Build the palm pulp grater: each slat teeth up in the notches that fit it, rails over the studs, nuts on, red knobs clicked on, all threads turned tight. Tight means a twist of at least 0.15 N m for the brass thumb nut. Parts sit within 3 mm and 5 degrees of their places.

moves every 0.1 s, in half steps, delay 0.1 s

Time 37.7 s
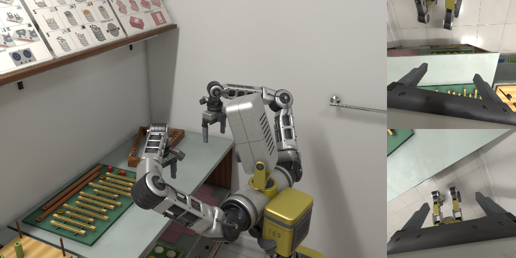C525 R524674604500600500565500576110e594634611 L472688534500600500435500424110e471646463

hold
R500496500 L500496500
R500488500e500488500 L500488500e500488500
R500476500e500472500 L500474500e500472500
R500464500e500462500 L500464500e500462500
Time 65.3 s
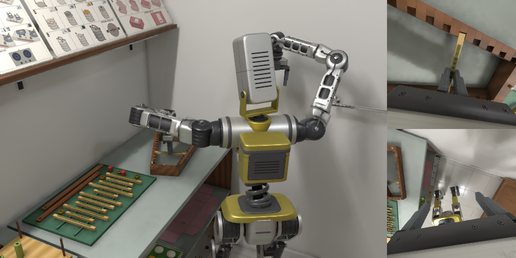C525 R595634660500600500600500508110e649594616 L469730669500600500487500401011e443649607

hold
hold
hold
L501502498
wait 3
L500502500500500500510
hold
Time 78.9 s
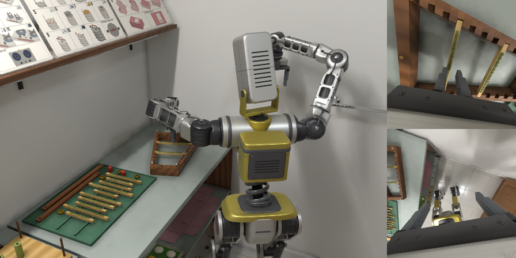C525 R595634660500600500600500508110e650594616 L471719693500600501486501401021e454647622

L448480408498504499500e438482414
L445492404498504499500
L445498404498504499500
L445500402498506499500
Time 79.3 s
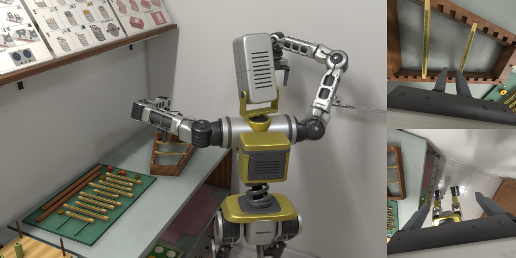C525 R595634660500600500600500508110e649595616 L459715673500600501484501401021e441645601

L445502402
L444502403500504500500
L445500404499506502500
L445500404497506501500
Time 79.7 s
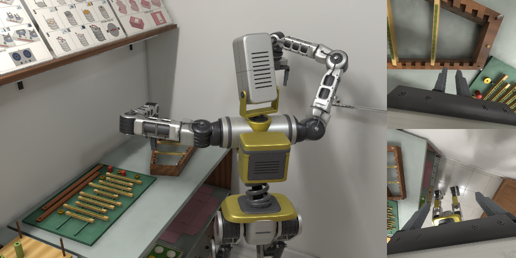C525 R595634660500600500600500508110e649595616 L447716652500600501480501402021e435652578

L445500404498506499500
L444500403500506500500
L444502403499506502500e518540404
L446502403497506501500e525540412
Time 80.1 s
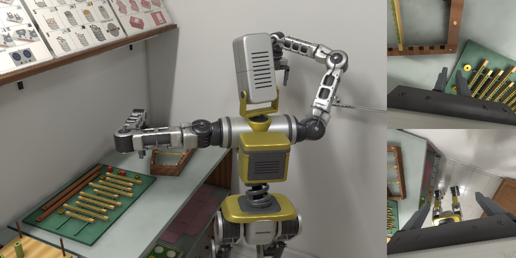C525 R595634660500600500600500508110e649595616 L436715633500600501476501403021e436658560

L447500405498506499500e529538420
L445500404498506499500e533530426
L444500403497506501500e535526434
L444502403499504502500
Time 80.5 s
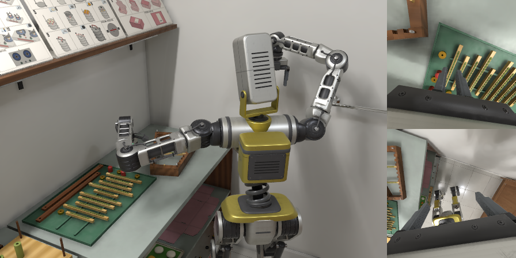C525 R595634660500600500600500508110e649594616 L424715612501600501471501404021e442666542

L445502404499504502500
L446500403497506501500
L445500404498506499500e528502461
L445500404500506500500e527504467
